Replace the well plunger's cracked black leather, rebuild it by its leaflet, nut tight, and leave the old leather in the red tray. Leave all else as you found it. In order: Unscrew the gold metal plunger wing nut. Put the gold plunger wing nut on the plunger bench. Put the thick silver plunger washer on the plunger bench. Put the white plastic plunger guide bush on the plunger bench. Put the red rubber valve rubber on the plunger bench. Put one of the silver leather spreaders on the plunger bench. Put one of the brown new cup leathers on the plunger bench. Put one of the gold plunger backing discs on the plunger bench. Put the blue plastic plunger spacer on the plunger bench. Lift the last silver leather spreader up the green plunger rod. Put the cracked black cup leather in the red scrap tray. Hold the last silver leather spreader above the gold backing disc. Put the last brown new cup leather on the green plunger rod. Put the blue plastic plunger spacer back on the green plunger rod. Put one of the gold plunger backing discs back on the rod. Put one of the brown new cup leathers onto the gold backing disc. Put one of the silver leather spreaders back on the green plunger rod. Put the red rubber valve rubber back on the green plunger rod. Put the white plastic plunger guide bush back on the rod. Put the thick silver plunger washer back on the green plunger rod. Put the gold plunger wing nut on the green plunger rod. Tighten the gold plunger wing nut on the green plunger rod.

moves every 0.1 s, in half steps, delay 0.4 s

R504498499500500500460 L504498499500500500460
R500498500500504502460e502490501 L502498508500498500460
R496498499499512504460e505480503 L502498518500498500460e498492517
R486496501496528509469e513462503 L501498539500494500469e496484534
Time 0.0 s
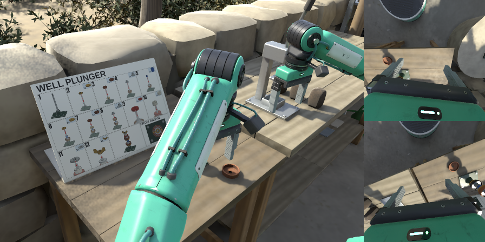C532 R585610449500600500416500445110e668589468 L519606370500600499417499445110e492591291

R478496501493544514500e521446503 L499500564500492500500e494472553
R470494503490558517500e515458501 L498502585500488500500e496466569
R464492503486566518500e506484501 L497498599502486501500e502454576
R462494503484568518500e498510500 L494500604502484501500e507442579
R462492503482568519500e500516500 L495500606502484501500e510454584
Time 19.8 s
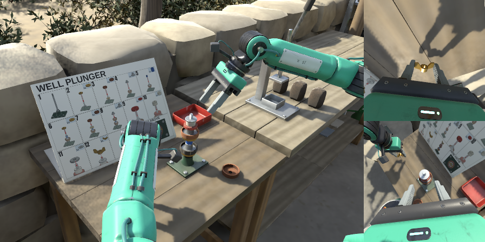C532 R523609442446583484471500596055e642587456 L476656390490599501509501400050e491594297

L522494513527478459500
L520496514527478457500
L520496514524478455500
L517494512522480456500
L519496512520482454500
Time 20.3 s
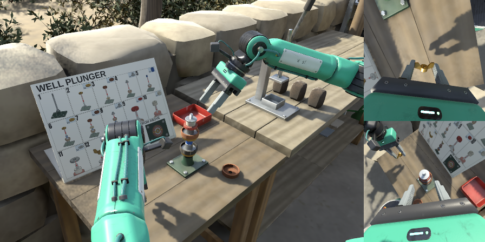C532 R523609442446583484471500596055e642587456 L480652393515597521528516405050e492595290

L519498512519484452500
L517498512519484452500e504522499
L517500510517486453500
L517504510516488455500
L516510508513492460500
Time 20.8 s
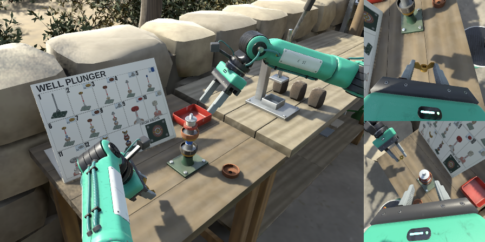C532 R523609442446583484471500596055e642587456 L485651396542580543551519416050e493600285

L512514505509494469500
L507524502504496483500
L504534501502498493500e505534513
L504532499e505530511
L503522497500500500515
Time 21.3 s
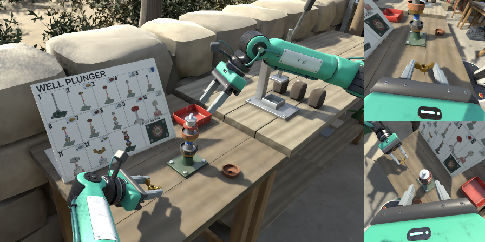C532 R523609442446583484471500596055e642587456 L489653399565545561567504426050e495607284

L504508499500500500513
hold
hold
hold
hold
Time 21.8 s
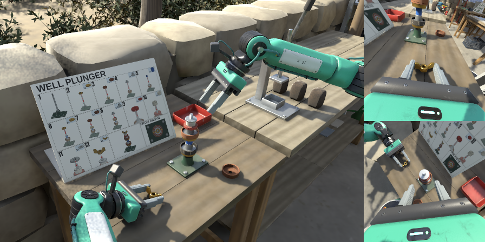C532 R523609442446583484471500596055e642587456 L489660400567538563569500427060e496613286

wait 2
L501496498
L496490493
L489482488
L480470478
L473464472
L475468475
L486476483
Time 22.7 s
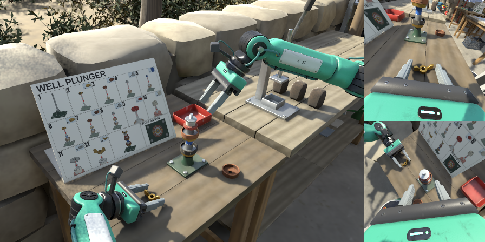C532 R523609442446583484471500596055e642587456 L489660399567538563569500427063e496613286

L494486491
hold
hold
hold
R496502499
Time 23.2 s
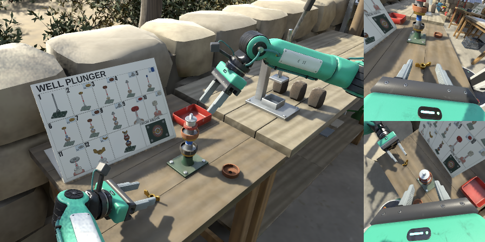C532 R523609442446583484471500596055e642587456 L483653393567538563569500427063e496610283

R487510497500500498500
R475518492
R467524490
R464528488
R466526488
R473520490
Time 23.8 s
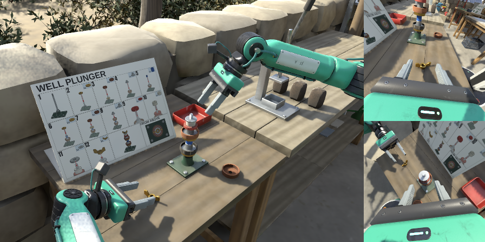C532 R521611441447583483471501596055e641588455 L483653393567538563569500427063e496610282

R484512494
R495504497
hold
hold
R502496500500500500467
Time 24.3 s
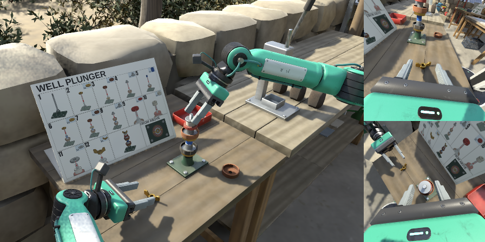C532 R511617439447583483471501596055e632590449 L483653393567538563569500427063e496610282

hold
hold
R504498499
R504492499 L504492499
R504478499 L504480499
R504456499 L504462501499500502500
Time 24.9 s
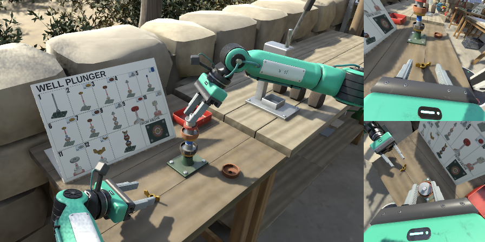C532 R511618439447583483471501596033e631590448 L483653393567538563569500427063e496610282

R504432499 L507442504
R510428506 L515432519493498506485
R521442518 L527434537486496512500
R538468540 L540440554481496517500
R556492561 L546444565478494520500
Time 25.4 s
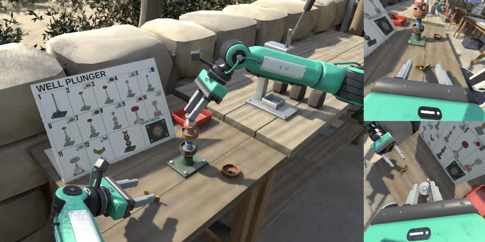C532 R511613439447583483471501596032e631587448 L483649394567539563569500427063e495608282

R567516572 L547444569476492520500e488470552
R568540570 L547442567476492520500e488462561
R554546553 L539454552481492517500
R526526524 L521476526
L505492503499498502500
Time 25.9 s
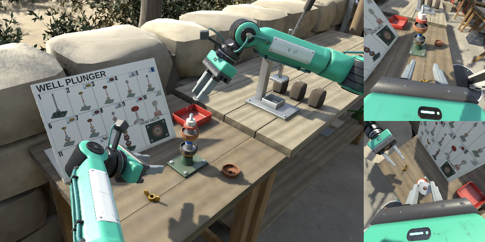C532 R518602446447583484471500596022e636582452 L490634404560554559571498430048e493602286

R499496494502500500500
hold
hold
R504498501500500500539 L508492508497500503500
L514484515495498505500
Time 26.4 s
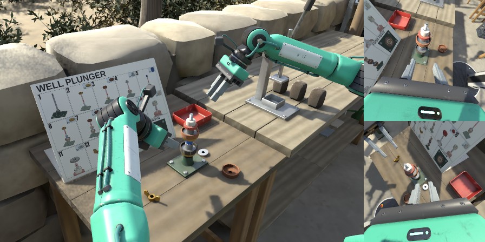C532 R528610458447583483471501596022e646588459 L497625415550568554575498434048e492596295

L524472531490496511500
L534464545485494514500
L539456552483492516500
L537458551483492516500
L527468537487496513500
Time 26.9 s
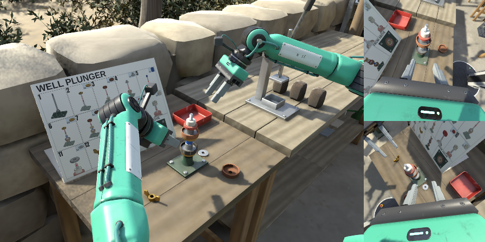C532 R527610457447583484471500596050e646588459 L498624417548570553576498434048e491595297

L518480522492498508500
L508490508497498505500
L504494501
hold
hold
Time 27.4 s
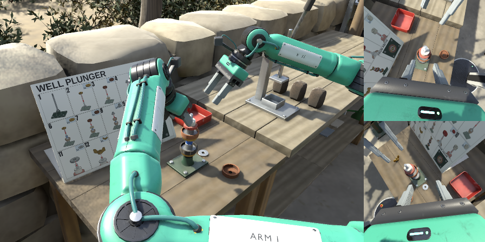C532 R528610457447583484471500596061e646588459 L506614429535582545579499439048e491587313

hold
hold
R504498499
L503500497
hold
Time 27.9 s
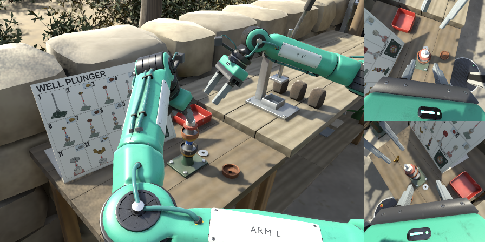C532 R527610457447583484471500596061e646587459 L506613430533583544580500440048e492586314

R504498499
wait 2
L505500505
R504498499 L511504512501500498500
L519514520
L525522529
L528526532e505502536
L526526531e506504534
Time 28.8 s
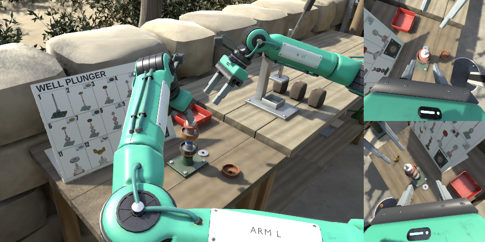C532 R528610457447583484471500596061e646588459 L507614430533583544580500440048e492587314

L520516522500500500500
L513510513
L508504506
hold
hold
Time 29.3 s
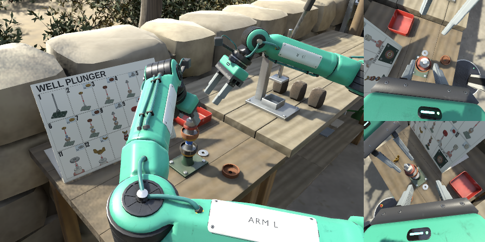C532 R528610457447583484471500596061e646588459 L511619437535583545580499439048e493588321

L504498499500500500468
hold
hold
hold
L502494500
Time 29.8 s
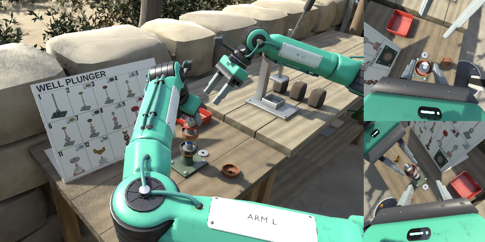C532 R528610457447583484471500596061e646588459 L513622439535583544580499440048e493589323

L502484500
L502468500
R502500491 L502442500
R498504482 L503422497
R492510467 L502420491
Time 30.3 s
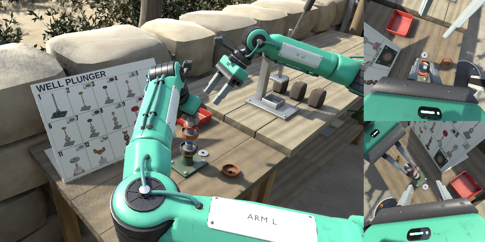C532 R528610457447583484471500596061e646588459 L513621439535583544580499439026e493589323

R489516453500500502500 L502432481
R487518446 L500460459
R488516449 L502488438e491496445
R490512459498500500500 L500520424
R493506473 L500546424
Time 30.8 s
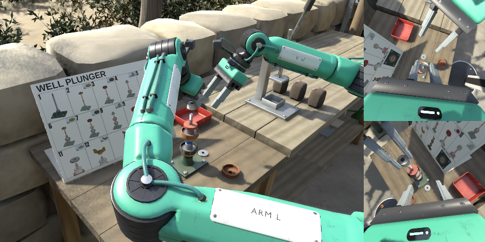C532 R526611452447583484471500596061e645588458 L513605438535583545580499440026e493583324

R500502490 L499574436
L500592451
L501602461
L502604467e502532458
L500604467e503524468
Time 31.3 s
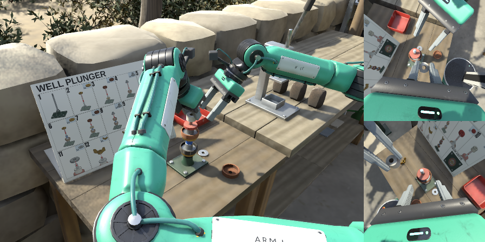C532 R523615442447583483471500596061e643591456 L513609421534582545580499440026e491584308

L500604467
L501602469
L502596473
L502582481499500502500
L502564491
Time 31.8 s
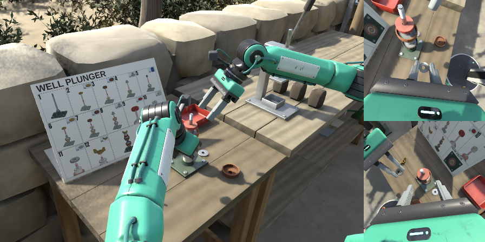C532 R523615442447583483471500596061e643590456 L512637411535582544580499439026e491592295

L503544497
L502526500
L502510500
L502502500
hold
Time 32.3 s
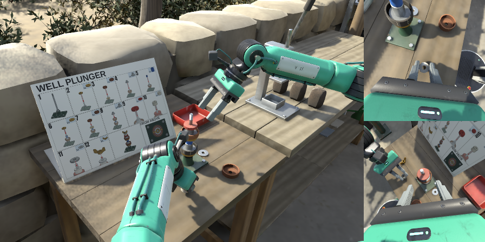C532 R523615442447583483471500596061e643591456 L512659406535583544579499439026e492600290

hold
R495504497 L502502500500500500522
R486510493
R474518488 L502500500
R466522488
R464524488
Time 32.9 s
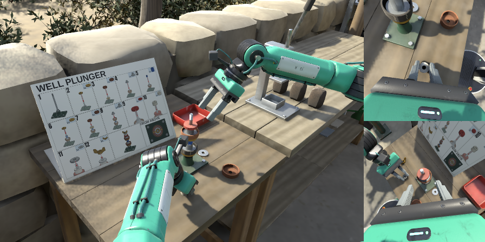C532 R523615442447583483471500596061e643591456 L512661407535583544580499439026e493601290

R466524488
R475518490
R486510493
R495502497
hold
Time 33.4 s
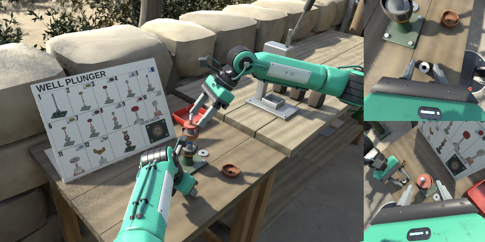C532 R515621440447583483471501596061e636592452 L512662406535583544580499439048e493601290

hold
R504498499500500502467
hold
hold
hold
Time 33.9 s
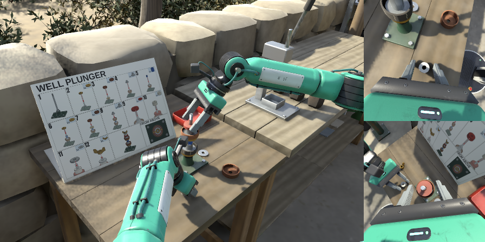C532 R511624439447583483471500596061e632594449 L512662407535583544580499439048e493601290

R502494500 L504496499
R502484500 L504486499
R502466500 L502470500
R502438500 L501444504
R504416499 L499422513500500500496e497478511
R507412504 L495412532e494472534
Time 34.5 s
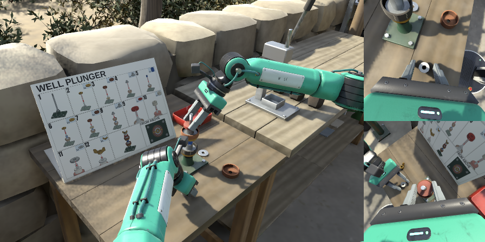C532 R511624439446583483471500596041e632594449 L512662406535583544580499439048e493601290

R511424512 L492410551
R522454532 L488412562
R534482549 L487412565
R546514563 L488416562
R551538568 L493424557
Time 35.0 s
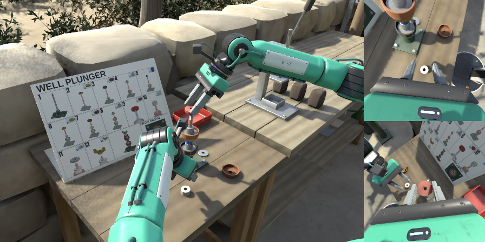C532 R511608439446583484471500596041e631585448 L511647410535583545580499439044e492596292

R546566561 L502450553
R534586549 L512478549
R527602537 L523508546
R524606531 L531524542
R523606527 L528526532e506508535
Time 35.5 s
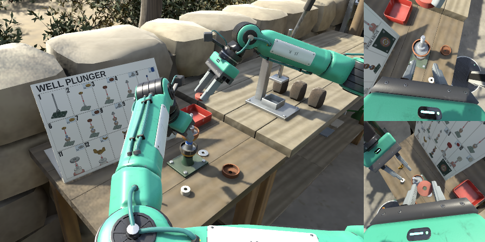C532 R518605450446583484471500596041e639585454 L507626425535583544580499439044e491591310

R524606529 L522518522500500500467e505500528
R521606526 L513508509e503500514
R520602524 Le502508510
R514582517
R510570508
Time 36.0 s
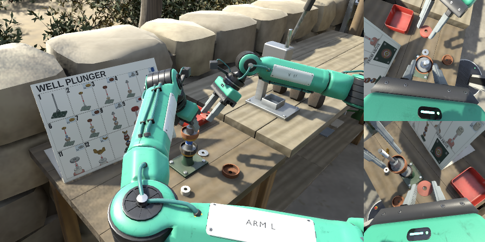C532 R527633463446583483471500596041e648600458 L512626438535583544580499439044e493591321

R504544501
R504528499
R504512499
hold
R502500500
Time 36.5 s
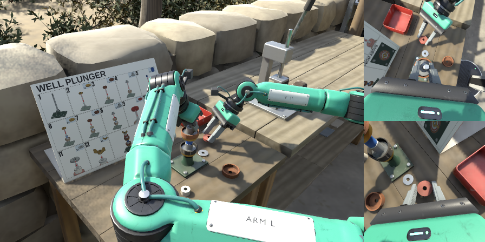C532 R530657468446583483471500596041e651613457 L514628439535583544580499439023e493591322

hold
R502500500502500500521 L502496500
L502484500
R502498500500500500500 L502468500
R501498498 L502442500
L502422500
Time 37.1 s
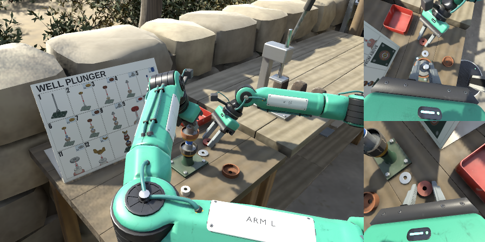C532 R530661468446583483471500596041e651615457 L514628439535583544580499439023e493591322

L502406500e504460516
R501496498 L501404498e505456511
R503486497 L493416498
R504470499 L482440494
R501444496 L459466491
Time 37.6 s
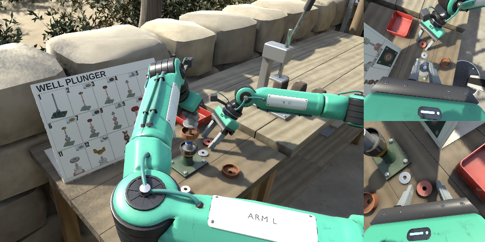C532 R530662468446583484471500596062e651615457 L513617439535583544579499439023e493588323

R498428484500500500519 L437496486
R491418463 L424528485
R484418442 L427552487
R481418430 L440576490e498532492
R483420428 L454592490e496536493
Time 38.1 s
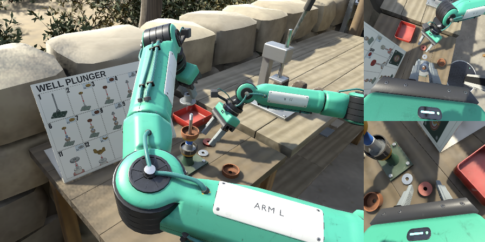C532 R530656468446583483471500596062e651612458 L508599439535583544580499439023e494580325

R483424430 L463600492e499540496
R480432433 L470600495e502544500
R474458444 L472602494e503544503
R467482458 L472602494
R459510473 L472602494500498502500
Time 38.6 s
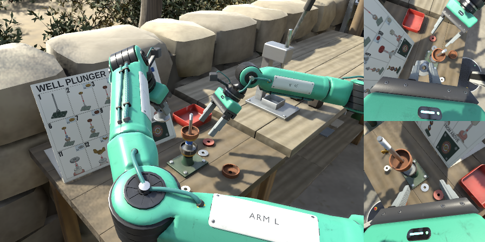C532 R526635454446583484471500596081e648601458 L491615435535583544579499439023e493586322

R454524480 L476594495
R463526484 L485578495
R477516489500500500461 L493560498
R491506496 L501540498
L504524499
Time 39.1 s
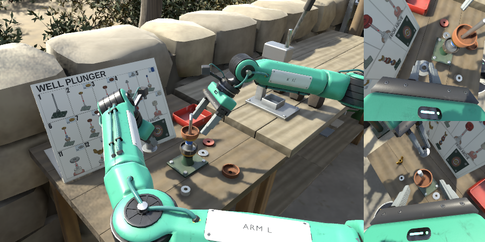C532 R518626441447583484471500596081e638596453 L483641434535583544579499439023e493598321

L504510499e502502510
hold
hold
hold
R504486499 L504502499500500500521
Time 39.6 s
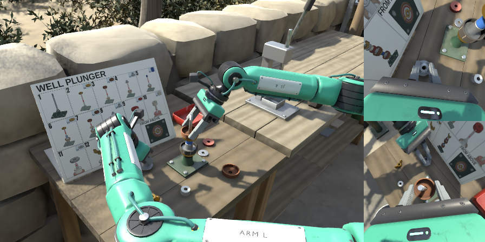C532 R511631439447583483471501596056e632597449 L479658434534583544580499440023e494605322

R504470499
R502444500
R504424499 L502494500
R504410499
R504406499 L504494499
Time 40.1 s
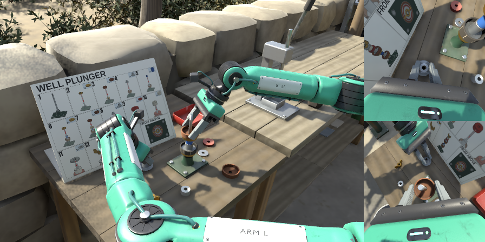C532 R511630439447583483471501596055e632597449 L480659434534583544580499440035e494604322

R509414502 L504486499
R519430504 L504472499
R541458515 L508450498
R561484522 L516432498500500500524
R580504534 L536426495
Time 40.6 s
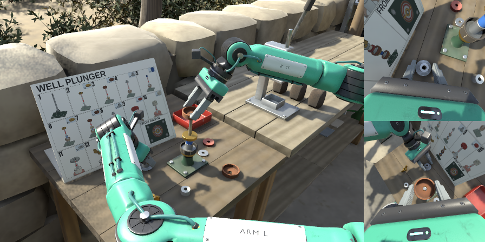C532 R511611439447583483471500596055e631586448 L480659434534583544580499440044e494604322

R591518538 L560428492
R588542534500500500500e577548545 L575430488e493470479
R577564531 L579430487e494468483
R561582524 L577436488
R550590521 L570446493
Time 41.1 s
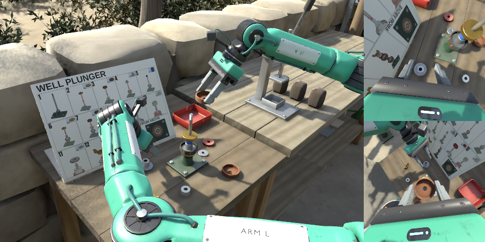C532 R522602444446583484471500596055e641583455 L483646433534583545580499440067e493600320

R545596516 L561468506
R543600516 L554490518
R541598517 L546514530
R539596517 L538528536
R538594513 L526526531
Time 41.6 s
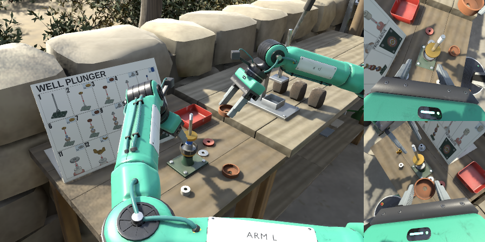C532 R541620451446583484471500596055e660596465 L502630431534583545580500440068e492592314

R534590512 L519516520500500500466
R524576507 L511506510
R513560503
R504540499
R502524500
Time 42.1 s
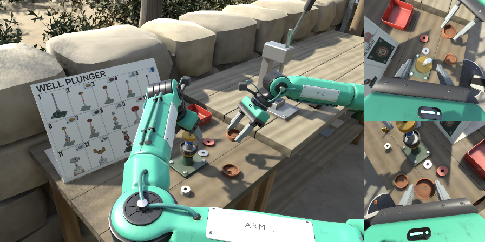C532 R551646456446583484471500596055e672611466 L513633438534583544580499440068e493594321

R502512500
hold
R502502500
hold
R502502500500500500525 L502496500
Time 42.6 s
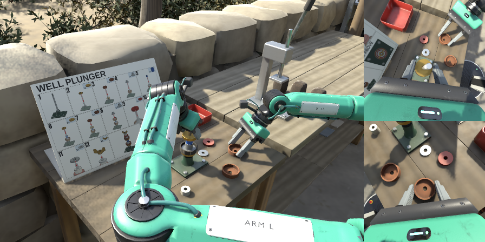C532 R554661457447583484471500596055e676618465 L514634439534583544580499440046e493595322

L502486500
L502470500e500482508
L504440499
L504416499
L504402499
R502496500 L501402498
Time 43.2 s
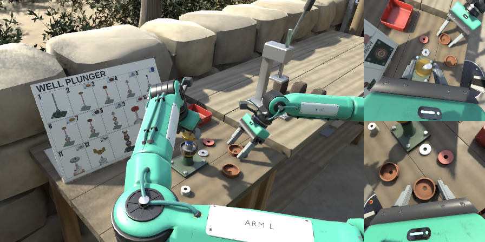C532 R554661457447583483471501596070e676619465 L514634439534583544580499440046e493594322

R502486500 L499410494
R501470498 L495424489e502468508
R497448495 L484450475e499476486
R487432491500500500462 L470482460
R464434480500500500500 L461518450
